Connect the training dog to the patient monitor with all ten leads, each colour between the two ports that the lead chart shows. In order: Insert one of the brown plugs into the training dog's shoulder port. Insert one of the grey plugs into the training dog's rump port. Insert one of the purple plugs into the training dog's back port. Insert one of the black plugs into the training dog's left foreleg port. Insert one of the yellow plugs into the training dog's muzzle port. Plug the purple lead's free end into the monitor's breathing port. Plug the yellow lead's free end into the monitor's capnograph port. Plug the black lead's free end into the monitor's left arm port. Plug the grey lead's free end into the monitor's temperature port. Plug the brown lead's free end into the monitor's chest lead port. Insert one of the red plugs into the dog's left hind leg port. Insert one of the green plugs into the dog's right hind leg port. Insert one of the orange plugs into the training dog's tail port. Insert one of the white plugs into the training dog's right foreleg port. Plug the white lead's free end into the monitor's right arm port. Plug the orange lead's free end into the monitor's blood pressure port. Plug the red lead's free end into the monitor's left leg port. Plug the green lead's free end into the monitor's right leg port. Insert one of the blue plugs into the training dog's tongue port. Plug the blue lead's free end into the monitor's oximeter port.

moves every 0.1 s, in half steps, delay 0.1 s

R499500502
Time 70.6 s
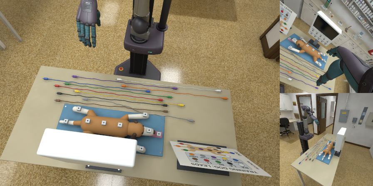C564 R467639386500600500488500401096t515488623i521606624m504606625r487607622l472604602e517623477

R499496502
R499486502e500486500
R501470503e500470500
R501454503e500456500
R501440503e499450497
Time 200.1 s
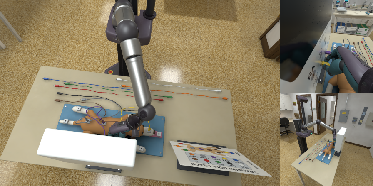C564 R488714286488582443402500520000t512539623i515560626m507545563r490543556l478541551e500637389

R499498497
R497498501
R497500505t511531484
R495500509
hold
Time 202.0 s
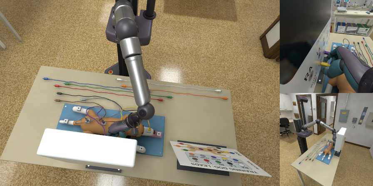C564 R488714287489581443402500519013t515527624i516567625m507543571r490541563l478539556e499634390

R502452526m500500502r500500502l501500502
R501444535r500500502
R500436553500502500500m500500502l501500502e500434541
R497432576500504500500r500499501
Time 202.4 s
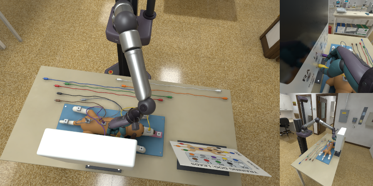C564 R488705292489581443402500519012t515527625i516567625m507543573r490541565l479539558e498626395

R481450599500514500500
R463480617500522500500l500500501
R447508621500530500500
R438524624500532500500
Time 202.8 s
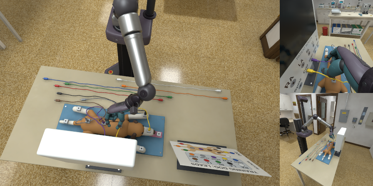C564 R484700309483581443404500529012t515527625i516567625m507543574r490540566l479539559e497614404

R432530622500536500500
R427530620502538501500
R416522611501542503500
R409514603499546502500
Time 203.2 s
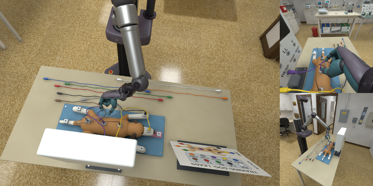C564 R470705331470580449414500551012t515527625i516567625m507543574r490540566l478539559e495609409

R402506594500550500500
R398502590500550500500e477490512
R397500587500550500500
R397500587501550503500
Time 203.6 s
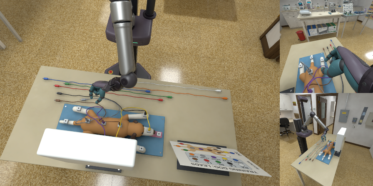C564 R455706344458580458429500571012t515527625i516567625m507543574r490540566l478539559e491607412

R397498587501550503500
R397500587499550502500
R397500587500550500500
R395500586500550500500
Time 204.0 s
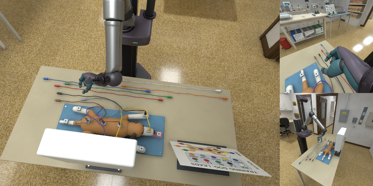C564 R437706359447580471452500588012t515527625i516567625m507543574r490540566l478539559e485606413

R396506584500550500500
R396516577499548502500
R404546559499544502500
R411576537499540502500
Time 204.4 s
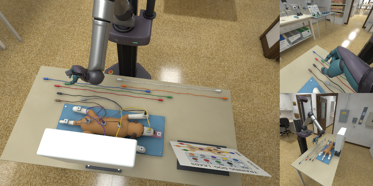C564 R420709372440579487478500597012t515527625i516567625m507543574r490540566l478539559e477608412

R419604519500536500500
R424618508500534500500
R429624504500530500500e442612431
R433624502499528502500e445618438
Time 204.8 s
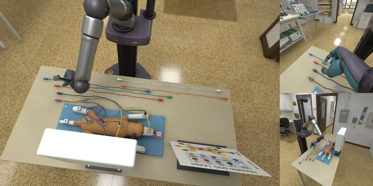C564 R407727374439579499498499600012t515527625i516567625m507543574r490540566l478539559e467624400

R440626501499522502500
R448626503497516501500
R461616504498510499500
R472596505
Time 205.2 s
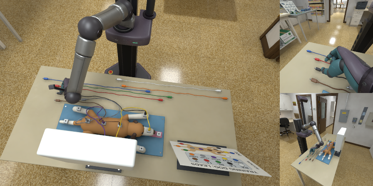C564 R397748375439579506509500600012t515527625i516567625m507543574r490540566l478539559e459643393

R485560503
hold
R499508502
hold
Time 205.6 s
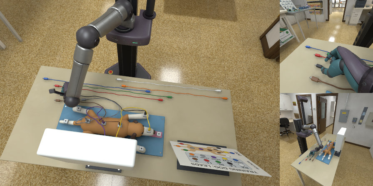C564 R395756375439579506510500599012t515527625i516567625m507543574r490540566l478539559e456649391

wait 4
R502498501
R503500499
hold
R502500501
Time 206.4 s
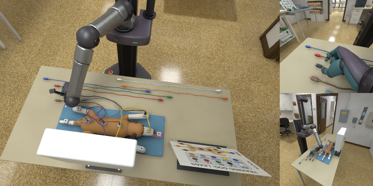C564 R396756374439579506510500600012t515527625i516567625m507543574r490540566l478539559e456650391

hold
hold
R490512501499504502500
R483526502499506502500
R477532504500506500500
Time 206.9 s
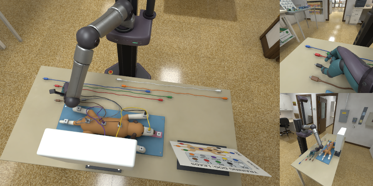C564 R395757374439579507511500599012t515527625i516567625m507543574r490540566l478539559e455652391

R477530504500504500500
R479526504
R481524505
R486518504
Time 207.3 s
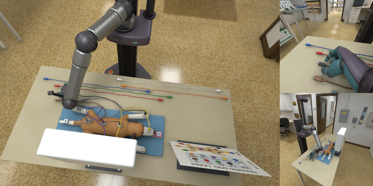C564 R391763375439579508513500599012t515527625i516567625m507543574r490540566l478539559e453658391

hold
hold
hold
Rt499505500i500496500
hold
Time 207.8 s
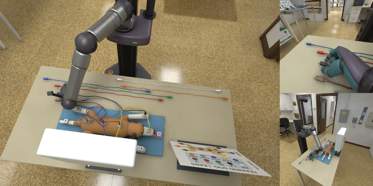C564 R390763375439579508513500599011t516529625i516566625m507543574r490540566l478539559e452659391

Rt499505500i500495500
Rt499506500i500495500
Rt498506500i500495500
Rt498506500i500495500
